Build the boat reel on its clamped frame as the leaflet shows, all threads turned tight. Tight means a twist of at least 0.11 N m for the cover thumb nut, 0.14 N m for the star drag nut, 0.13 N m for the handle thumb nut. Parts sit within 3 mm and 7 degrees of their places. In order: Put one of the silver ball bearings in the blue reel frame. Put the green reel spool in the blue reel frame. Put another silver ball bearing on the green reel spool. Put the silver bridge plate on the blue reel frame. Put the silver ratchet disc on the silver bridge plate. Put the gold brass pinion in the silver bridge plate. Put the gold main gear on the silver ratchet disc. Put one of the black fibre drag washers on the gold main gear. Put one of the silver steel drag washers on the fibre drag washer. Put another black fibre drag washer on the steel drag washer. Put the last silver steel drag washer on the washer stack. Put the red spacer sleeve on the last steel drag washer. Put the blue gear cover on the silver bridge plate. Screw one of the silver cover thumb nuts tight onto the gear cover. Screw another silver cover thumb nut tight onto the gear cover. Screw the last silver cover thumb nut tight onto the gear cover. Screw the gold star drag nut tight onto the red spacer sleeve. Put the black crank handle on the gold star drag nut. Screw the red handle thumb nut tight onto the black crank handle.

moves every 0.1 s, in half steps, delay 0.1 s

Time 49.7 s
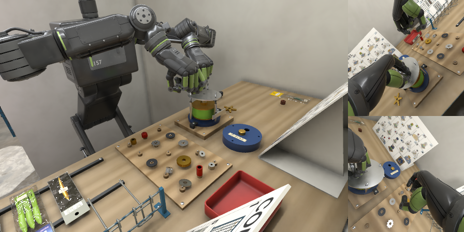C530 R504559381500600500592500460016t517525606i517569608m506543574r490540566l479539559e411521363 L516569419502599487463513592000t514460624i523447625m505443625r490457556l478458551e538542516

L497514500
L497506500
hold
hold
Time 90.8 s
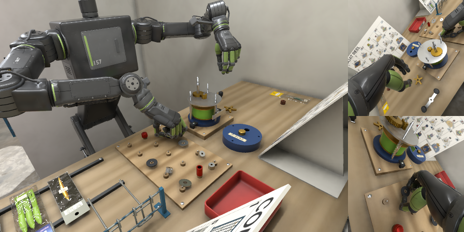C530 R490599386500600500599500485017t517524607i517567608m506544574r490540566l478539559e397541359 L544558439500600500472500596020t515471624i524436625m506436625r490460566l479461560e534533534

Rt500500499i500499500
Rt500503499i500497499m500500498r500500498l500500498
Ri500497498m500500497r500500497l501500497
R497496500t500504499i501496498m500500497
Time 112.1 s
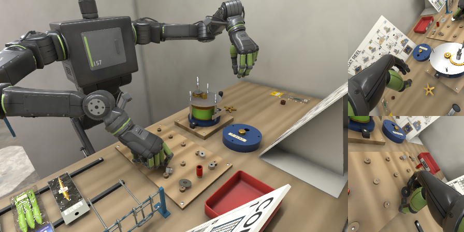C530 R477600355500600500597500476022t516521607i516573608m506543574r490540566l478539560e379538356 L555558426501600500472500596020t515471624i524436625m506436625r490460566l479461560e538535519

Ri501495500
Ri501495500
Rt501502500i501495500
Rt500499499i500499499
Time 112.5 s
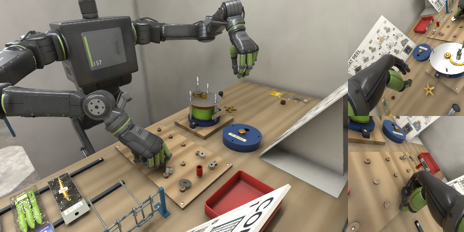C530 R477599355500600500597500476017t516524607i517567608m506543574r490540566l478539560e379538356 L555558426501600500472500596020t515471624i524436625m506436625r490460566l479461560e538535519

Rt500501499i500498499m500500499r500500499l501500499
Rt500503498i500497498m500500497r500500497l501500497
R497492500
R497484500t500504499i500496499m500500497r500500497l501500497
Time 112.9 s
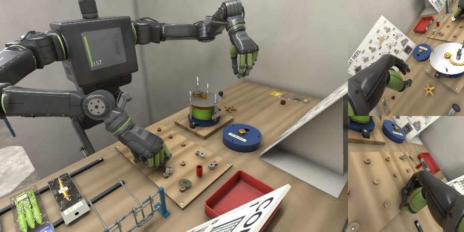C530 R477599355500600500597500476015t517525606i517566607m506543572r490540564l479539558e379538356 L555558426501600500472500596020t515471624i524436625m506436625r490460566l479461560e538535519

R498478501i501496499m500500497r500500497l500500498
R498478501m500500497l500500498
R498478501t500502499m500500497r500500497l500500498
R497480500
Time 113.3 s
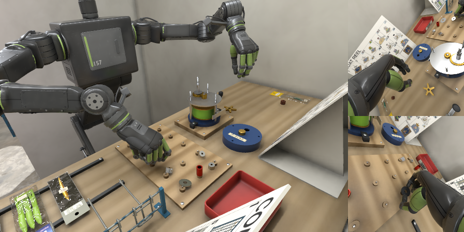C530 R477595355500600500597500476014t517526606i518567608m506543569r490540561l479539555e379537355 L555558426501600500472500596020t515471624i524436625m506436625r490460566l479461560e538535519

R497488500m500500497r500501498l500501498
hold
hold
R505478514m500501499r500501499l500501499
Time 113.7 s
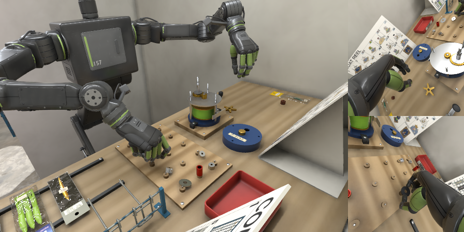C530 R477594355500600500597500476014t517526606i518567608m506543566r490541559l478540553e378536355 L555558426501600500472500596020t515471624i524436625m506436625r490460566l479461560e538535519

R516456528
R525436541
R529424550r499501499
R533414555e544454503 Le500500497
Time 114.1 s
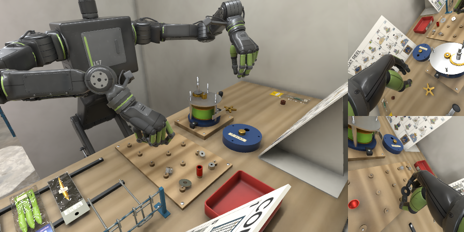C530 R481584361500600500597500476015t517526606i518567608m506544565r490541558l478541552e382532355 L555558425501600500472500596020t515471624i524436625m506436625r490460566l479461560e538535519

R534414557
R536420560
R537426565
R543434573
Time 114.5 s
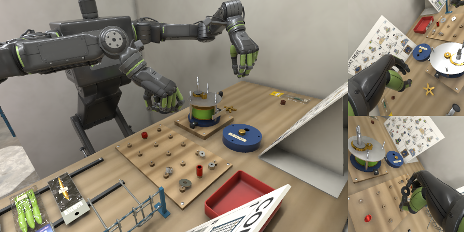C530 R490566374500600500597500476015t517526606i518567608m506544565r490542557l478541552e391523356 L555558426501600500472500596020t515471624i524436625m506436625r490460566l479461560e538535519

R546448578
R551462584
R553474587
R553486587
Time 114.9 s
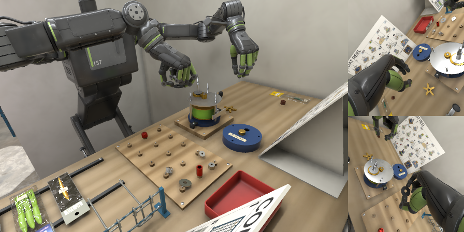C530 R501556391500600500597500476014t517526606i518567608m506544565r490542557l478541552e407515362 L555558426501600500472500596020t515471624i524436625m506436625r490460566l479461560e538535519

R553494590499500498500
R551500587
R548504579
R534510557
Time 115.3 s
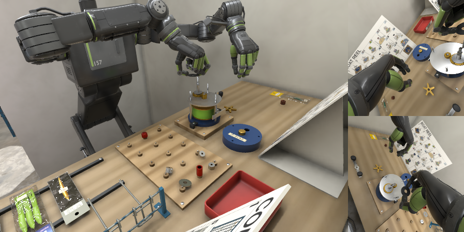C530 R513555410500600500597500476014t517526606i518567608m506544565r490542557l478541552e424512372 L555558426501600500472500596020t515471624i524436625m506436625r490460566l479461560e538535519

R517516534
R505510514
R498502504
hold
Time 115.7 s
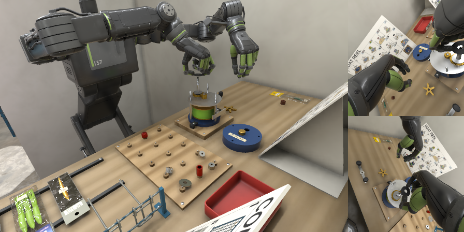C530 R517558417500600500597500476014t517526606i518567608m506544565r490542557l478541552e431513378 L555558426501600500472500596020t515471624i524436625m506436625r490460566l479461560e538535519

hold
R498498501
hold
hold
hold
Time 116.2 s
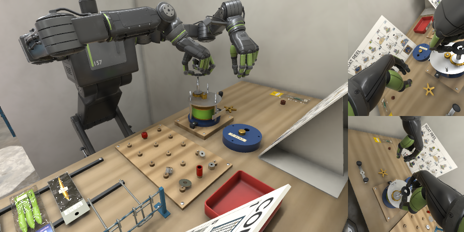C530 R517558417500600500597500476014t517526606i518567608m506544565r490542557l478541552e431513378 L555558426501600500472500596020t515471624i524436625m506436625r490460566l479461560e538535519

R496514498
R495528496
R495532496
R496526501
hold
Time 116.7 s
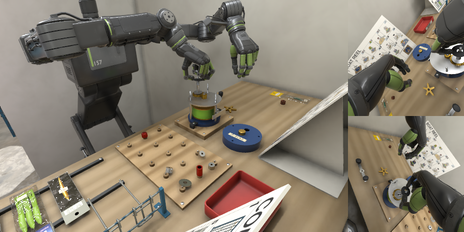C530 R517563416500600500597500476014t517526606i518567608m506544565r490542557l478541552e431516377 L555558426501600500472500596020t515471624i524436625m506436625r490460566l479461560e538535519

R497502502
hold
R497498500
R497502500
R497518500
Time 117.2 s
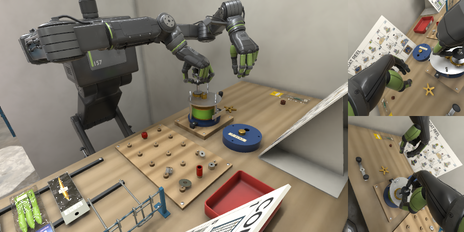C530 R517565417500600500597500476014t517526606i518567608m506544565r490542557l478541552e431517377 L555558426501600500472500596020t515471624i524436625m506436625r490460566l479461560e538535519

R497536500
R497536500
R497526500
R498514501
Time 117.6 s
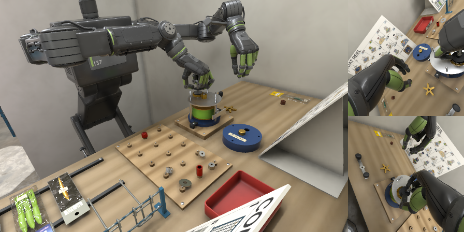C530 R517571416500600500597500476014t517526606i518566608m506544564r490542557l478541552e431520376 L555558426501600500472500596020t515471624i524436625m506436625r490460566l479461560e538535519

hold
hold
Rt499501499
Rt500501500i500499500
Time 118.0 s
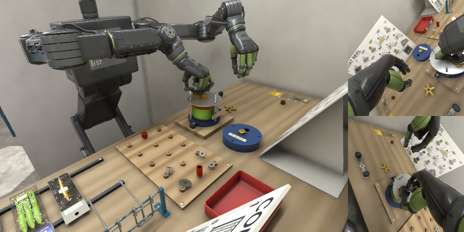C530 R517573416500600500597500476014t517526606i518566608m506544564r490542557l478541552e431521376 L555558426501600500472500596020t515471624i524436625m506436625r490460566l479461560e538535519

Rt500499500i500501500
Rt500496501i500504500
Rt499494500i499506500
Rt499494500i499507500m500499505r500499504l500499503
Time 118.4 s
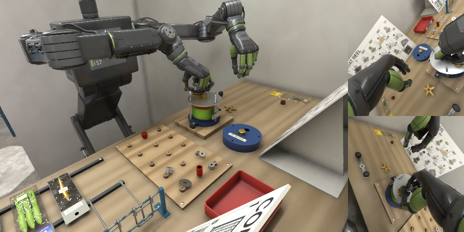C530 R517573416500600500597500476016t517525607i518568608m506544564r490542557l478541552e431521376 L555558426501600500472500596020t515471624i524436625m506436625r490460566l479461560e538535519

Rm500499506l500499504
Rt500499500m500500506l500499502
R497496502m500500505r500500502l500500502
R496480501m500501506r500500502
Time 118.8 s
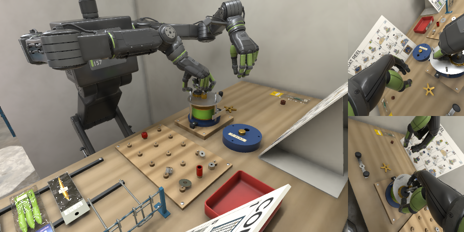C530 R517573416500600500597500476025t516519607i517574608m506543570r490541561l478540555e431521376 L555558426501600500472500596020t515471624i524436625m506436625r490460566l479461560e538535519

R497460500m500501507l501500502
R498442501m500501506r500500502l501500502
R498432501m500500502r500500502
R497438500m500499498r500500502l500500502
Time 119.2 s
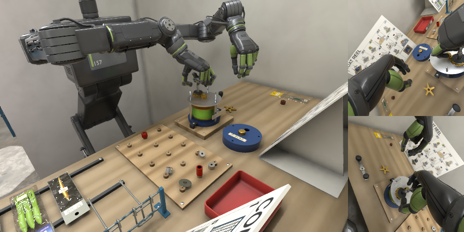C530 R517566417500600500597500476025t516519607i517575608m506544578r490541563l478540557e431517377 L555558426501600500472500596020t515471624i524436625m506436625r490460566l479461560e538535519

R497454500m500499496
R497474500r500499501
Rl501499500
Rl501499500
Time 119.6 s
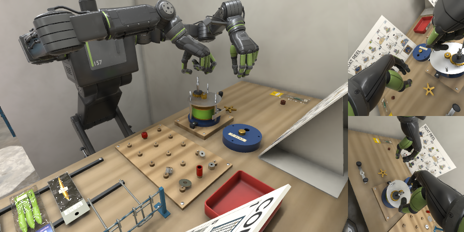C530 R517556417500600500597500476025t516519607i517575608m506543575r490541565l478540559e431512378 L555558426501600500472500596020t515471624i524436625m506436625r490460566l479461560e538535519

hold
R495498496t500499500i500501500
R492494479498500501500
R487488455497500502500
R484482430494500502500
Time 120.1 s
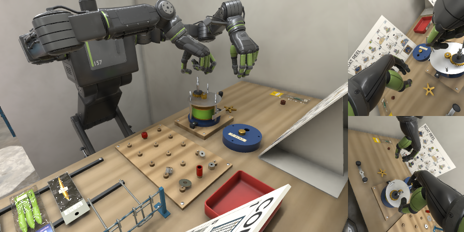C530 R517556415500600499597500476026t516518607i517575608m506543574r490540566l479539559e430512377 L555558426501600500472500596020t515471624i524436625m506436625r490460566l479461560e538535519

R481480412492500503500
R478480405492500503500
R477480403492500503500
R477482403492500503500
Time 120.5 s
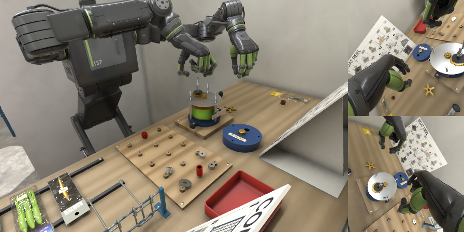C530 R513552397498600494597501476026t516518607i517575608m506543574r490540566l479539559e422511371 L555558425501600500472500596020t515471624i524436625m506436625r490460566l479461560e538535519

R478488402492500503500
R478506405492500503500
R477528408492500503500
R480548418490500503500
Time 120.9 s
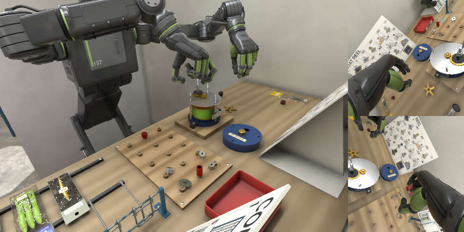C530 R508551375495599489597502476026t516518607i517575608m506543574r490540566l479539559e414511366 L555558426501600500472500596020t515471624i524436625m506436625r490460566l479461560e538535519

R483562426490500503500
R483574433491500504500
R484578437491500504500
R485578439491500501500
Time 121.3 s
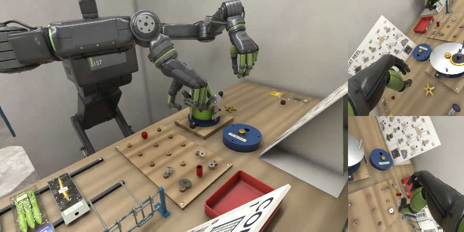C530 R505564358492598482597504476026t516518607i517575608m506543574r490540566l479539559e410518362 L555558426501600500472500596020t515471624i524436625m506436625r490460566l479461560e538535519

R484578440491500501500
R484576440491500501500
R486570446492500503500
R488554459494500502500
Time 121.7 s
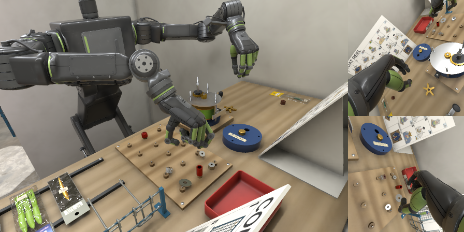C530 R502582345490597476597504476026t516518607i517575608m506543574r490540566l479539559e408527361 L555558426501600500472500596020t515471624i524436625m506436625r490460566l479461560e538535519

R492536471496500501500
R494516485
hold
hold
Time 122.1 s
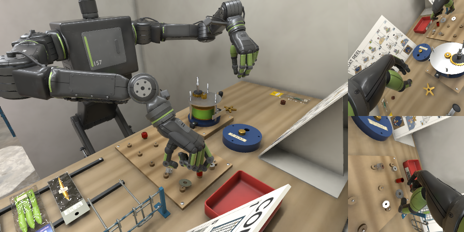C530 R500591338488596473597505476026t516518607i517575608m506543574r490540566l479539559e408531361 L555558426501600500472500596020t515471624i524436625m506436625r490460566l479461560e538535519

hold
hold
R497504500500494500500
R496510498501488502500
R494516495502486503500
